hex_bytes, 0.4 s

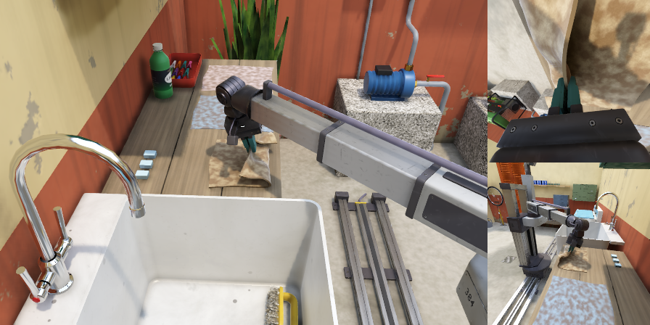R 23 693 1004, 30 95 -1, -95 30 6, 3. Base. Camera 1559, 0 60 80, 100 0 0

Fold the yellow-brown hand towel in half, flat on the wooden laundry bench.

808A526DF9308047E9FFE800800800
